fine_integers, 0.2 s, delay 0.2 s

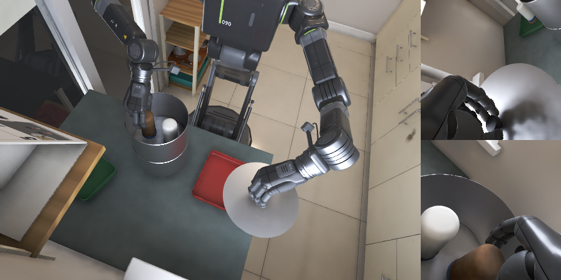R 505 -182 267, 0 0 -100, 99 12 0, 56, tips 15 11 125, 24 82 125, 7 82 126, -10 41 66, -21 40 59. L 661 252 363, 30 3 -95, -37 93 -9, 16, tips 14 -32 124, 21 -63 125, 4 -63 125, -12 -59 122, -28 -61 109. Base. Camera 925 129 1028, -48 -8 -87, -33 94 9
50504,-18181,26731,-20765,-23518,41,5553,1464,1140,12461,2364,8204,12539,660,8184,12572,-1023,4051,6563,-2134,3972,5857,66112,25203,36278,-5511,27867,-459,1643,1397,-3165,12404,2079,-6267,12550,421,-6348,12489,-1242,-5888,12177,-2786,-6083,10917,0,0,0

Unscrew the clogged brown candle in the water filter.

50618,-18025,26659,-28917,-12234,54,5521,1471,1074,12460,2364,8223,12540,662,8187,12574,-1029,4041,6584,-2134,3872,5957,66144,25265,36311,-5514,27866,-475,132,1601,-4658,11913,1975,-5429,12207,395,-5839,12257,-1243,-5883,12179,-2780,-6080,10919,2,18,0
